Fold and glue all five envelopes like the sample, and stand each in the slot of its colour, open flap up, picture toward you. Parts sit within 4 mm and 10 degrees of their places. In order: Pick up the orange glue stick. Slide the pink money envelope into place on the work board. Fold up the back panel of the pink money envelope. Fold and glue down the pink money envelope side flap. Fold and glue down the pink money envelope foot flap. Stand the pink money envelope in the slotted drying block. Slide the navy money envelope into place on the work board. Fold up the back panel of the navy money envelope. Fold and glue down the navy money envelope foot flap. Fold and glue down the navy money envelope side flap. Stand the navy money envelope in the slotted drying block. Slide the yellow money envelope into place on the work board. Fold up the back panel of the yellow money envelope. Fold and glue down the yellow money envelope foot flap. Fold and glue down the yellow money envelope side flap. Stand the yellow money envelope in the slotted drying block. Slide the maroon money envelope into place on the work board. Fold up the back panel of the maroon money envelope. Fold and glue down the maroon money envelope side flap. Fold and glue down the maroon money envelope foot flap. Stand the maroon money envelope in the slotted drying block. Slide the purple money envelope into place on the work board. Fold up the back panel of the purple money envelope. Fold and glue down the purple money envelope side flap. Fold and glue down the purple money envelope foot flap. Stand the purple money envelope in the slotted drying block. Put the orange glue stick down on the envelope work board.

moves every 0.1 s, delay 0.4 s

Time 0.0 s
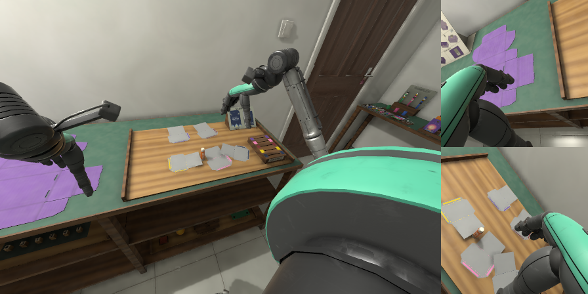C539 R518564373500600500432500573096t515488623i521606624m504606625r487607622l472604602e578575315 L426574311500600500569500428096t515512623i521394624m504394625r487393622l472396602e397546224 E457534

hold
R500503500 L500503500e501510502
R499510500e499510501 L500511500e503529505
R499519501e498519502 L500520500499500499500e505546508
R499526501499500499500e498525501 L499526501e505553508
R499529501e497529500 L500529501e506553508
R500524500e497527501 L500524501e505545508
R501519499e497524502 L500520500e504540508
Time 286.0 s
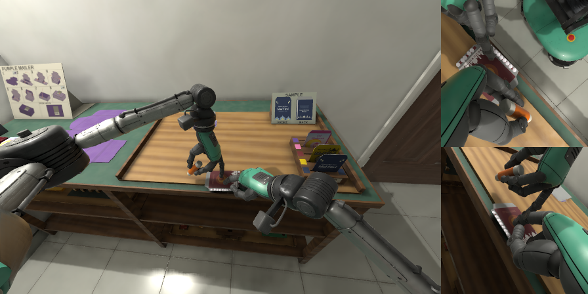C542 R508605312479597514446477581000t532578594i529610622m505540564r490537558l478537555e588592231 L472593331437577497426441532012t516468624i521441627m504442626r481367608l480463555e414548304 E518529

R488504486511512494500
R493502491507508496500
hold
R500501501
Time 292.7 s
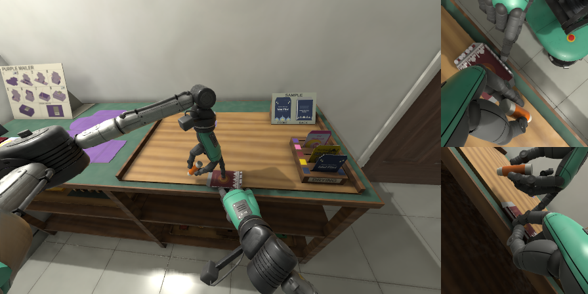C542 R502612309500591541466461586000t532578594i529608622m505540564r490537558l478537555e576602219 L472593331437577497426441532012t516468624i521441627m504442626r480361604l480463555e414548304 E518529

R501504505
R500505503
R500505502
R500505500i501500500
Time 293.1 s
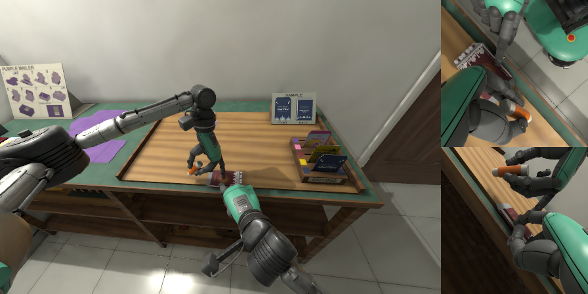C542 R502611311500591541466461586000t532578594i528610621m505540564r490537558l478537555e575602221 L472593331437577497426441532012t516468624i521441627m504442626r480361604l480463555e414548304 E518529

R500504500
Ri501499500
Ri501497501
hold
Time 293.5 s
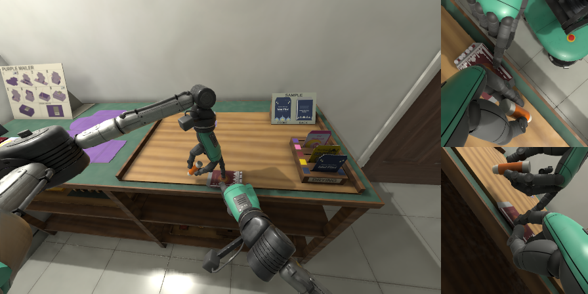C542 R502612313500591541466461586000t532578594i528611621m505540564r490537558l478537555e575602221 L472593332437577497426441532012t516468624i521441627m504442626r480362604l480463555e414548304 E518529

Ri501496501
hold
R500500501i501495502
R499494501i501496502
R500488501499499500500i501496502
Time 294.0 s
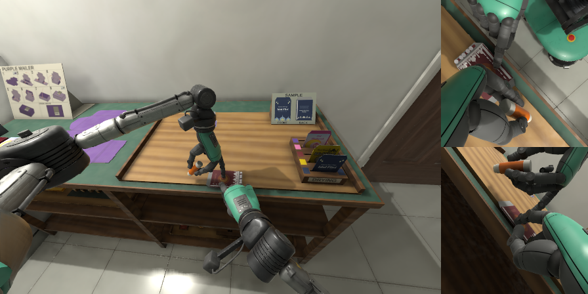C542 R502613312499591542466460585000t532578594i528612620m505540564r490537558l478537555e575602220 L472593332437578497426441532012t516468624i521441627m504442626r479361604l480463555e414548304 E518529

R509489502496497505500
R519495503492495511500i500501500
R523499506491494514500i499502499
R521500509491493515500
R517502516490493515500
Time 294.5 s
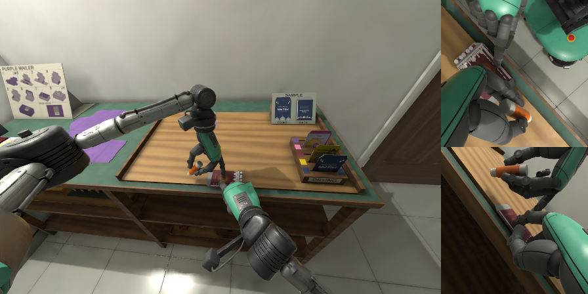C542 R502610312498591541466461586000t532578594i529608622m505540564r490537558l478537555e575602222 L472593331437578497426441532012t516468624i521441627m504442626r479361604l480463555e414548304 E518529

R512503523490493515500
R510503526490494515500
R509504525491494514500
R505508516495496509500
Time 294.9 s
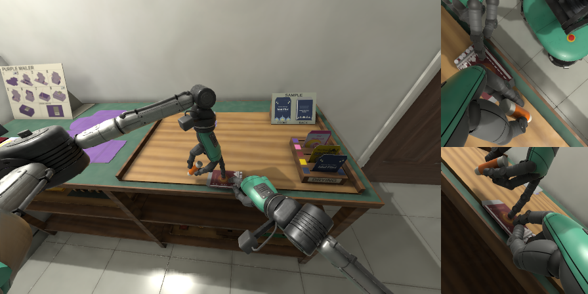C542 R510609315476593528465465587000t532578594i529610621m505540564r490537558l478537555e586597221 L472593332437577497426441532012t516468624i521441627m504442626r479361604l480463555e414548304 E518529

R501512506498499504500 L498503499
R499509500 L498497499
L499490499
L500489498r499502502
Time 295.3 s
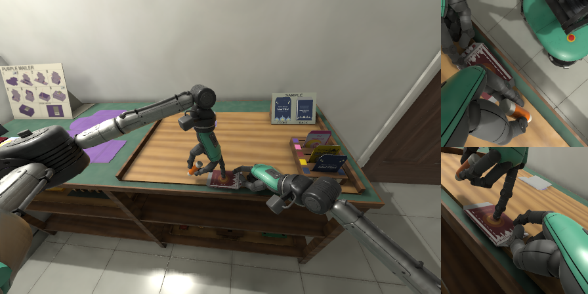C542 R514610324456589513463469588000t532578594i529610621m505540564r490537558l478537555e591591228 L472593331437577497426441532012t516468624i521441627m504442626r480361604l480463555e414548304 E518529

R500503498 L501493495r500501501
R499503493i499498501e504498496 L501497494
R498503487r500501500e506499492 L501497494
R498503483e505501489 L501497494
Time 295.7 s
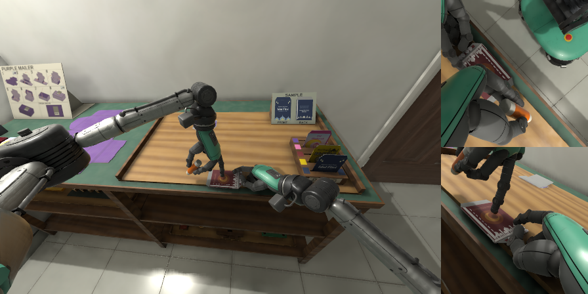C542 R513613325454588512464469588000t532578594i529611621m505540564r490537558l478537555e591591228 L471591331435576497427439533012t516468624i521441627m504442626r477363605l480463555e414547304 E518529

R498502481i500496502 L502498494e498495500
R497502481 L501497494e498492500
R498502483i500495502 L501499494e497493500
R498502489r500499500 L500505496
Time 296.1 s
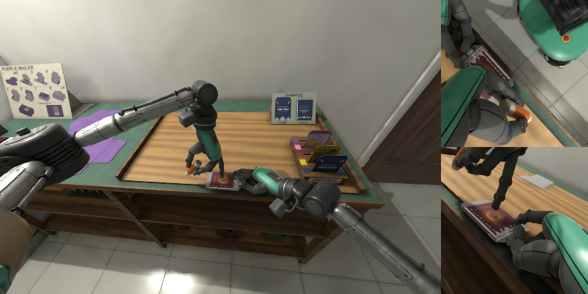C542 R513613322454588513464468588000t532578594i529612620m505540564r490538559l478537555e592590227 L472589328434575497428439533012t516468624i521441627m504442626r477364606l480463555e414547304 E518529

R499503495 L500512499
Ri499495502 L500514501
R500501498i498495502 L500513500
R499494498 L500507499
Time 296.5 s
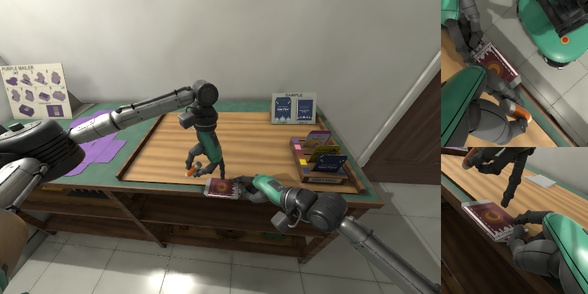C542 R512613315454588513464469588000t532578594i529611621m505540564r490538559l478537555e594591222 L472589326434575497428439533012t516468624i521441627m504442626r477364606l480463555e413544304 E518529

R500488499 Lr498502502
R508486495 Lr498504503
R518490489i500502499
R524498486i501503499 Lr497505504
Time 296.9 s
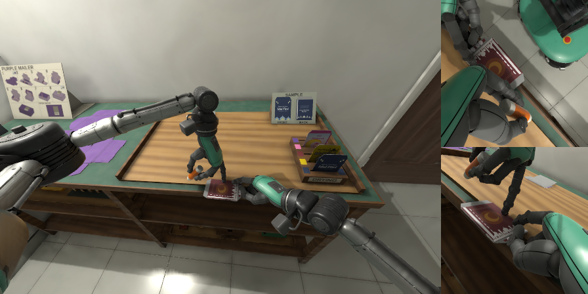C542 R512612315454588513464469588000t532578594i529609622m505540564r490537559l478537555e594591221 L473593326436576497427440532012t516468624i521441627m504442626r479362604l480463555e413546304 E518529

R524504487i501503499
R515505491i501502499 L498504500
hold
hold
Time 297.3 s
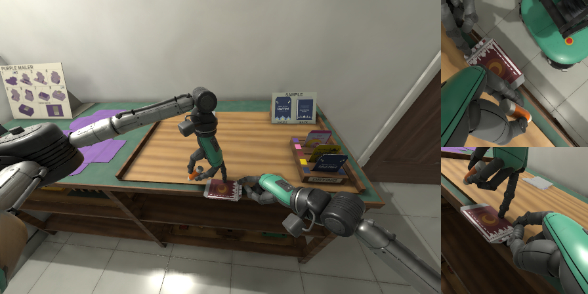C542 R517607311455588512464469588000t532578594i528607623m505540564r490537559l478537555e598589219 L473593326437577497426441532012t516468624i521441627m504442626r479362605l480463555e412546303 E518529

hold
R499506500
R499512499
R499513499
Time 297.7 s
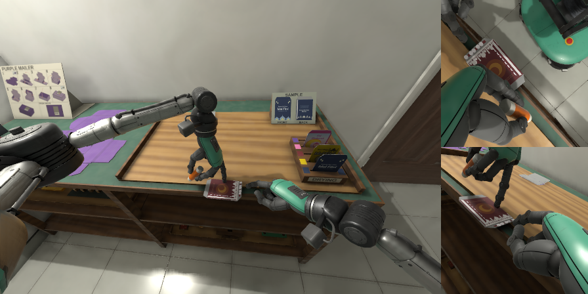C542 R522609308455588512464469588000t532578594i529610621m505540564r490537559l478537555e603585214 L473593326437577497426441533012t516468624i521441627m504442626r479362605l480463555e412546304 E518529

R498511500
R496506501
R494502502
R494500502
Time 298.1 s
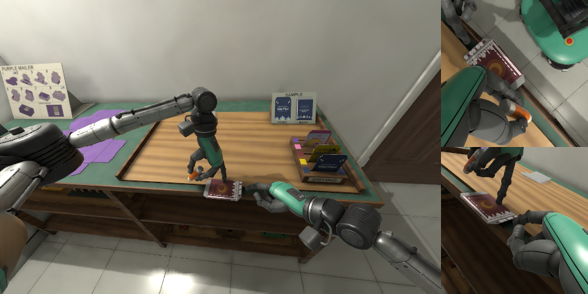C542 R522612308455588512464469588000t532578594i529610621m505540564r490537559l478537555e602585213 L473593326437578497426441533012t516468624i521441627m504442626r479363605l480463555e412546303 E518529

R494499501
R496497501
R497496501
R498495501
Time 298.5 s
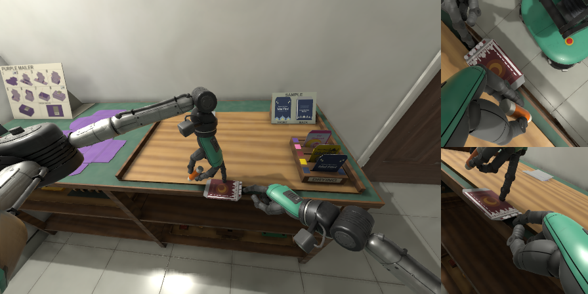C542 R520614308455588512464469588000t532578594i529610621m505540564r490537559l478537555e601587213 L473593326437578497426441533012t516468624i521441627m504442626r479363605l480463555e412546303 E518529

R497494501
R496494501
R495495501
R494497501i501502499
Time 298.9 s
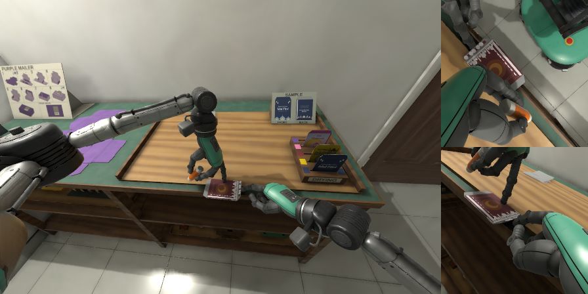C542 R518613308455588512464470588000t532578594i528609622m505540564r490537559l478537555e600588214 L473593326437578497426441533012t516468624i521441627m504442626r479363606l480463555e412546303 E518529

R493498501
R493500501
R494502502
R496504501
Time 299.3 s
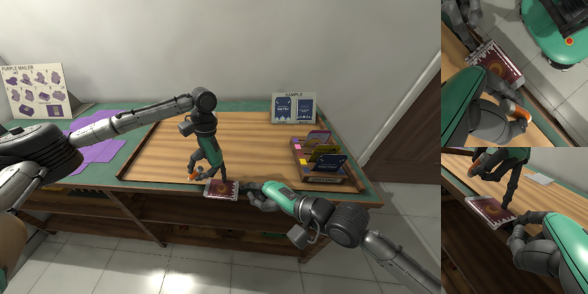C542 R517611309455588512464469588000t532578594i528608622m505540564r490537559l478537555e599588215 L473593326437577497426441533012t516468624i521441627m504442626r479363606l480463555e412546303 E518529

R497505501i500501500
R499506501
R500505501i500500501
R500504500i500499501
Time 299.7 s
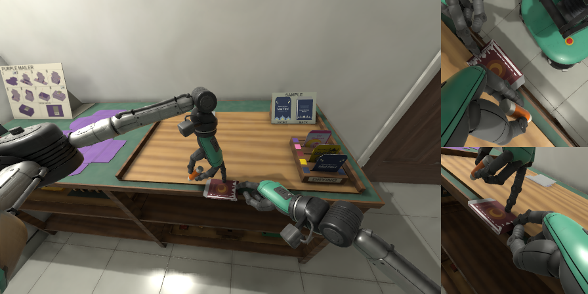C542 R514611309455588512464469588000t532578594i529610621m505540564r490537559l478537555e597590216 L473593326437577497426441532012t516468624i521441627m504442626r479363606l480463555e412546303 E518529

R500502500
R499495501i499499501
R497488501
R494482499501504498500i499497501
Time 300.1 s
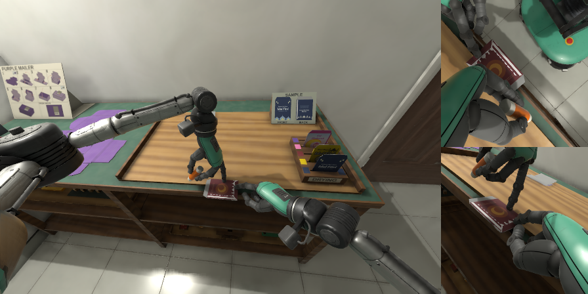C542 R514613309454588512464469588000t532578594i530613621m505540564r490537559l478537555e597590216 L473593326437577497426441532012t516468624i521441627m504442626r478364606l480463555e412546304 E518529

R492482496504509496500i500500499
R489488494505512494500
R488495494506513494500i500499500
R487499494506514494500
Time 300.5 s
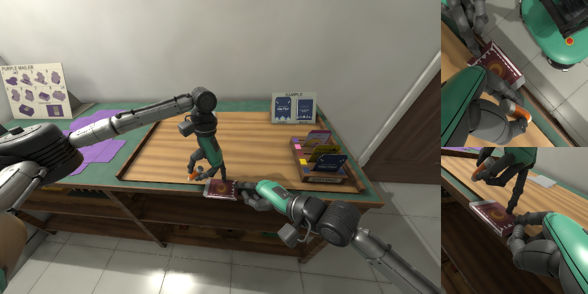C542 R513609309455588513464469588000t532578594i529612621m505540564r490537559l478537555e596590217 L473593326437578497426441532012t516468624i521441627m504442626r478364606l480463555e412546303 E518529

R487500494506514493500i500498501
R487499494507515493500
R487499495507515493500
R487499495507514493500
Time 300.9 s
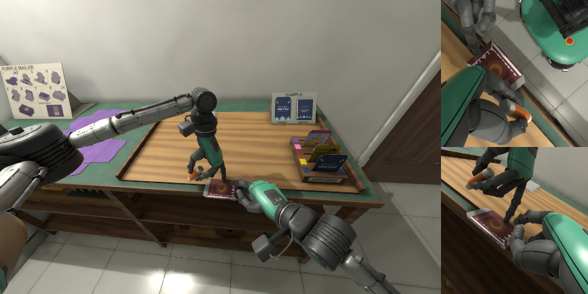C542 R509606307465590526478465591000t532578594i529611621m505540564r490537559l478537555e589596214 L473593326437578497426441532012t516468624i521441627m504442626r478364606l480463555e412546303 E518529

R488500495506514493500e469508492
R488500495506515493500
R487500495506515493500
R487500495507514493500
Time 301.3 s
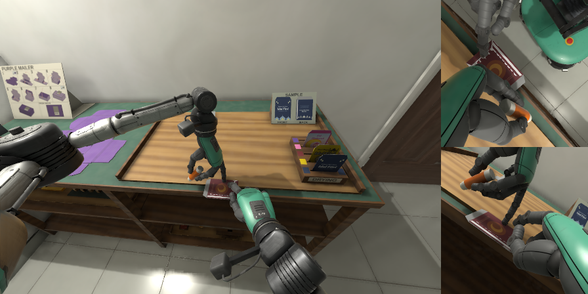C542 R504605305481590540494458590000t532578594i529610622m505540564r490537559l478537555e574604208 L473593326437578497426441532012t516468624i521441627m504442626r478364606l480463555e412546303 E518529

R488500495506513494500
R493500497504508496500
R497500500
hold
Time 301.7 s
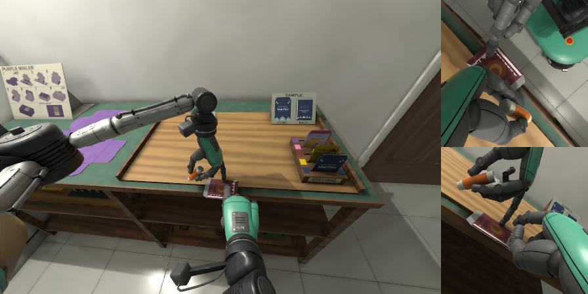C542 R500606303500587550508450586000t532578594i529610622m505540564r490537559l478537555e560607205 L473593326437577497426441532012t516468624i521441627m504442626r478364606l480463555e412546304 E518529

hold
hold
Rt500494508i499500500m500499504
Rt497470526i498498502m500500522r500501501
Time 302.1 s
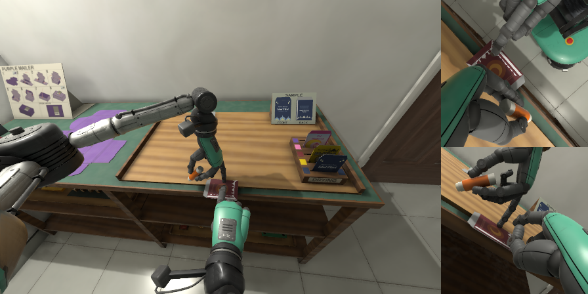C542 R497605302509584554514445583000t532578594i529610622m505540564r490537559l478537555e552608204 L473593326437577497426441532012t516468624i521441627m504442626r478364606l480463555e412546304 E518529

Rt491443532i496497503m500526553r500500502l501500501
Rt485423521i496496502m501559555r500501505l501501503
Rt486438506m501558537r500501504
Rt490462497l501500502
Rt496484496m501518500r500501501l500500501
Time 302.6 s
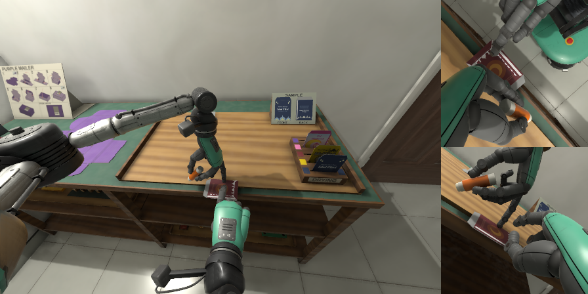C542 R497606302509584554514445583000t531563611i528610623m505538577r490538559l478537555e552608204 L473593326437578497426441532012t516468624i521441627m504442626r478364606l480463555e412546303 E518529

Rt498493498m500511499r500501501l500500501
Rr500501501
R497500501503502499500t499509501i500490501m500491500r500501502l500501502
R491500502507504498500t500516501i500484501m500487500
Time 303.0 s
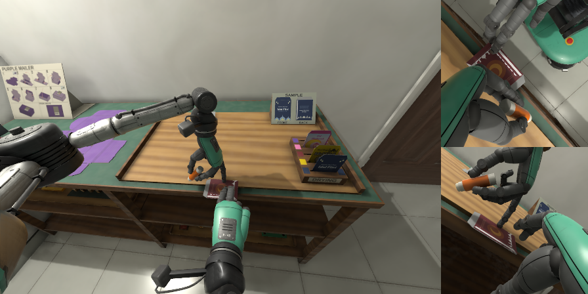C542 R497606302509584554514445583095t516492624i524606624m506597626r490539564l479538558e553608204 L473593326437578497426441532012t516468624i521441627m504442626r478364606l480463555e412546303 E518529

R485499503511506497500t500513501i500485501m500487500
R484499503512506497500t500511500i500487500m500489500
R484499503512506497500t500512500i500487500m500488500
R484501503512506496500t500513500i500488500m500488500
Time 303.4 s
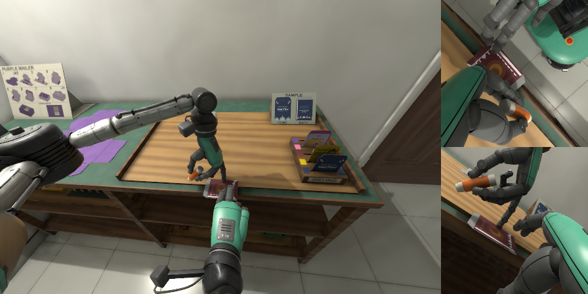C542 R497606302511582556515443581093t515493624i524600625m506600625r490540565l479538559e552608204 L473593326437577497426441532012t516468624i521441627m504442626r478364606l480463555e412546304 E518529

R484502504513506496500t500511500i500488500m500488500
R484505504512506497500t500510500i500488500m500488500e488498519
R484507504512506497500t500509500i500488500m500488500e489497525
R484509504512506496500t500509500i500495500m500490500e488495528
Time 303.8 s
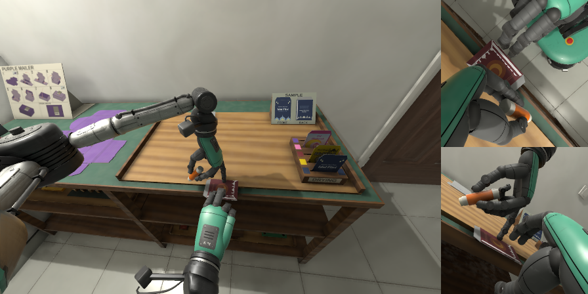C542 R490605304520570568518429568059t515509625i524582625m506584625r490540566l478539560e547608206 L473593326437577497426441532012t516468624i521441627m504442626r478364606l480463555e412546304 E518529

R490508507509505497500t500508500i500496500m500495500e492494527
R500504514t500504500m500497500e501495525
R506501518t500500499i500499500m500499500e508496523
R508501519t500505498i499497499m500496499r500500499l501500499e510495522
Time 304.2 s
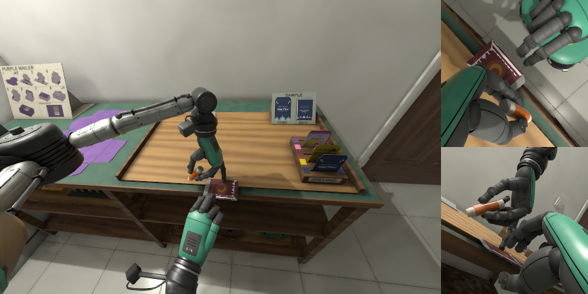C542 R484606305530555578520417552033t515521625i524567625m506570625r490540566l478539560e541607214 L473593326437578497426441532012t516468624i521441627m504442626r478364606l480463555e412546303 E518529

R507501517t500502500i499500500m501500500r499500500e509495519
R506500514t500504500i500498500m500499500l500500499e507496515
R505500510500500500500t501508499i500496500m500497499r500501498l500500498e505497510
R503500507t500499500i500501500m500501500r500500501l500500501
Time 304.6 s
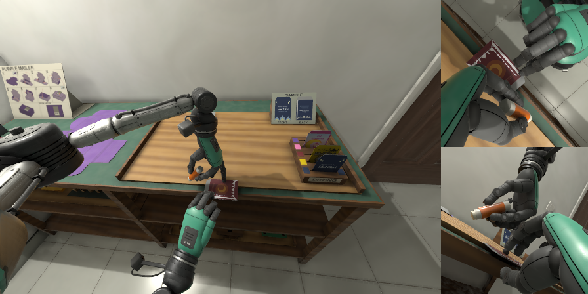C542 R484607311534550580520413546025t515526624i524565625m506565625r490540566l478539560e540604225 L473593326437578497426441532012t516468624i521441627m504442626r478364606l480463555e412546303 E518529

R501500504i500502500
Rm500503501l500500501
hold
hold
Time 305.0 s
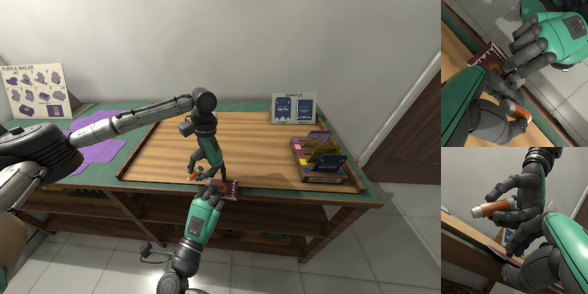C542 R486607316534550580520413546015t516533623i524562625m506563624r490540565l479539558e543603231 L473593326437578497426441532012t516468624i521441627m504442626r478364606l480463555e412546303 E518529

Rt500504500i500496500m500495500
hold
Ri500496500m500495500
Rt500503500i500496500m500495500
Rt500503500i500496500m500495500
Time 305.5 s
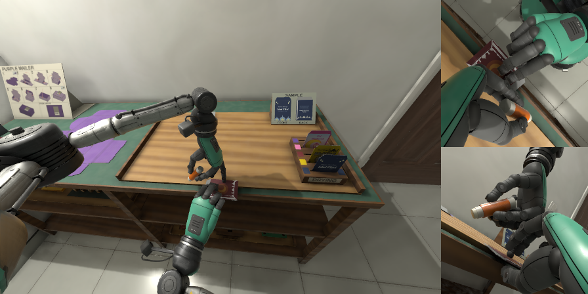C542 R486607317534550580520413546022t515528624i524565625m506565625r490540566l478539560e544603232 L473593326437578497426441532012t516468624i521441627m504442626r478364606l480463555e412546303 E518529

Ri500495500m500495500
Rt500503500i500495500m500495500 L498505500
Rt500498500i500495500m500495500
Rt500498500i500495500m500495500
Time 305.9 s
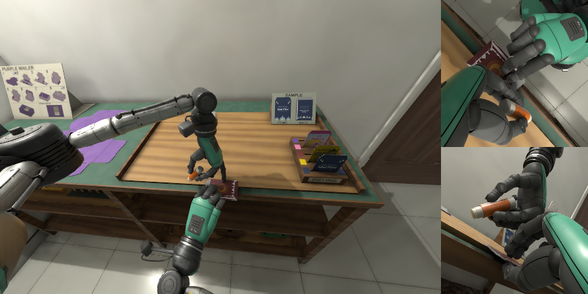C542 R486607317534550580520413546012t515533624i524560625m506559625r490540566l478539560e544603232 L473593326437578497426441532012t516468624i521441627m504442626r478364606l480463555e412546303 E518529

Rt500507498i499497499m500497498r500500499
Rt502524491i498491495m499490493r500500497l501501498
Rt502522492i498492496m499491494
Rt502520493m498489494r500500497l501500497 L499501500
